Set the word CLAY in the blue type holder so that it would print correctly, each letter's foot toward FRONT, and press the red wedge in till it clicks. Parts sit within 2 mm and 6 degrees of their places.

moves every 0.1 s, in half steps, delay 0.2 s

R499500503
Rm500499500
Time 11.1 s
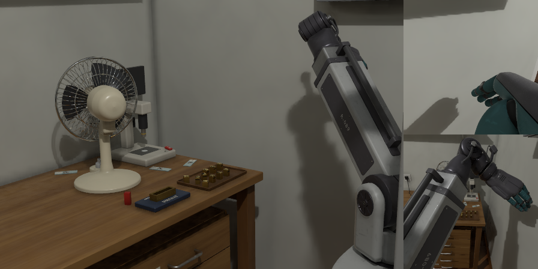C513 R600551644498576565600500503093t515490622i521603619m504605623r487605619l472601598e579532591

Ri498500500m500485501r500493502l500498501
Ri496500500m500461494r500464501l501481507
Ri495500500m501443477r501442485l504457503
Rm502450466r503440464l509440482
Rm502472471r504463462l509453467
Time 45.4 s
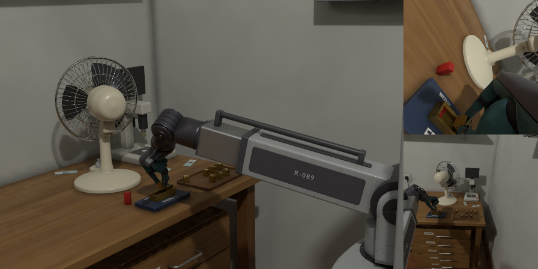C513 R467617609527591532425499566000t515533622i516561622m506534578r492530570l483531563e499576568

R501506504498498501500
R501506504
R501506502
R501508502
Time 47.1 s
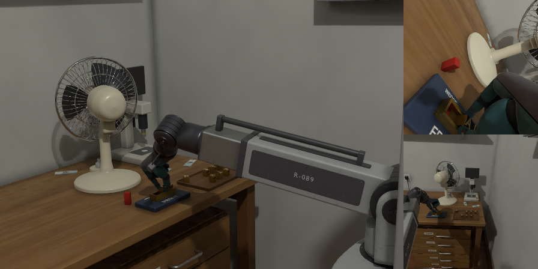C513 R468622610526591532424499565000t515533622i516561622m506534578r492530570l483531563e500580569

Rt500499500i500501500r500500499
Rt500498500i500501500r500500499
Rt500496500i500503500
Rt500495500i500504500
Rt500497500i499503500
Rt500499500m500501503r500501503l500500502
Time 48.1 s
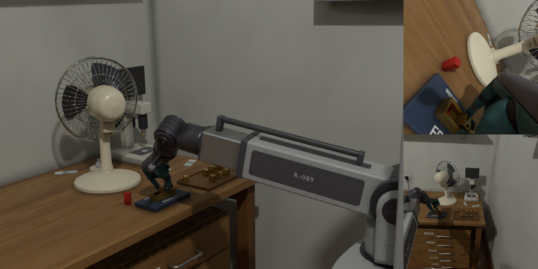C513 R468622610526591532424499565008t515528622i515567622m507534582r492530575l482531566e500580569

Rm500501502l500501502
Rm500501502l500501502
Rl500500502
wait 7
R498490501t500498500i500502501
R499480503500498500500
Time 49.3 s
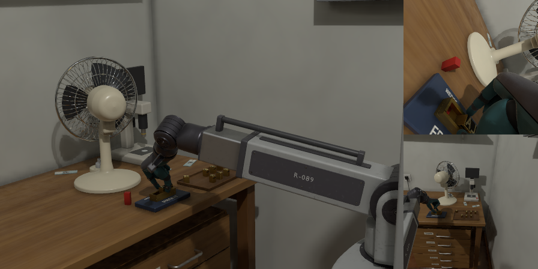C513 R468622610526591532424499565008t515528622i515567622m507536587r492531578l482532570e500580569

R502466506503496503500
R506458510507492508500
R510460520513484512500
R516470530517478515500
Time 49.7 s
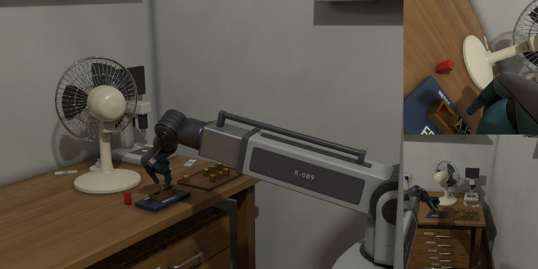C513 R468615611523591535422496563011t515526622i515569623m507536587r492531578l482532570e502575569

R520480540517472511500
R522484545517468504500
R521490550512464498500
R521494550508464493500
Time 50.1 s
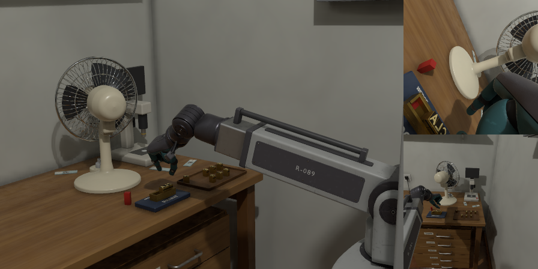C513 R471610619509587548412484545011t515526622i515569623m507536587r492531578l482532570e514575573

R521498550507464491500
R524500551505464490500
R527504552502464489500
R527506552502462489500
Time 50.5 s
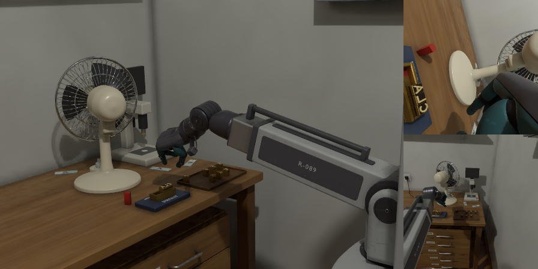C513 R475609629501584554403488520011t515526622i515569623m507536587r492531578l482532570e522575586

R528512551502462489500
R528516549501464491500
R526522544499468492500
R523526538500470494500
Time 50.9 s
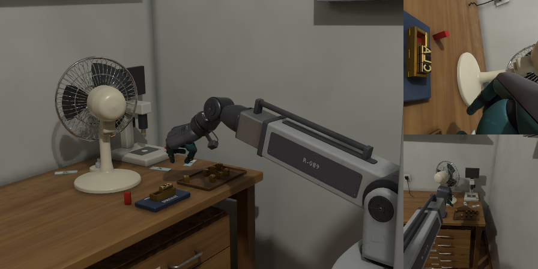C513 R481612639493584554400496493011t515526622i515569623m507536587r492531578l482532570e529575601

R519530531499476496500
R514534525499484496500
R508528514499492496500
R502520506499496498500
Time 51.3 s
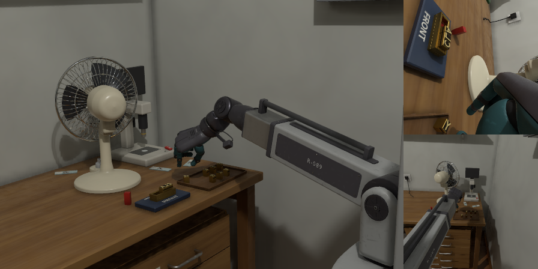C513 R484618646486585552403499475011t515526622i515569623m507536587r492531578l482532570e533579611

R501510502
hold
hold
hold
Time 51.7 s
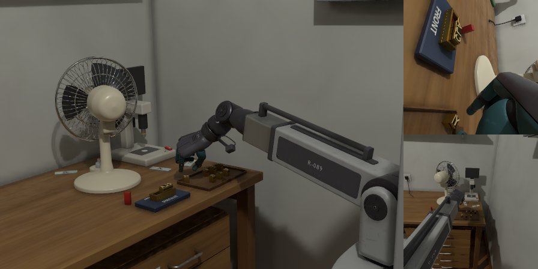C513 R485620646486585551404500474011t515526622i515569623m507536587r492531578l482532570e533581612

R497508503
R493516505
R493526505500502500500
R495530504t500503500i500497500
R498526501t500505499i500494499m500500499
R498518501t501506499i501493499m500499496r500499497l501500498
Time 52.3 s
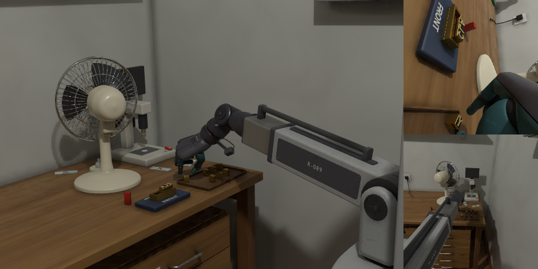C513 R484624647487585551403500474011t515526622i515569623m507536587r492531578l482532570e532584613

R500510500t500501500i500501500m500501500r499500500l500500501
Ri500503500m500501501
Ri499504501
Rt500502500i500499500
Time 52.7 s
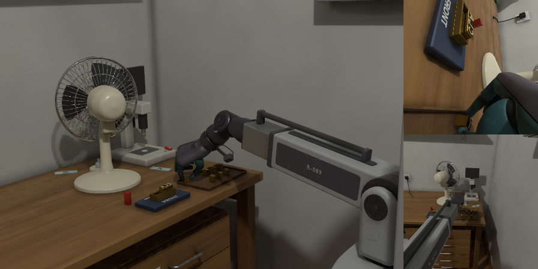C513 R484628647487585551403500474004t515531622i516564622m507536585r491531577l482532569e532586613

Rt500505500i500499500
Ri501497500l501501500
Ri500498500
Rt500501500i500498500
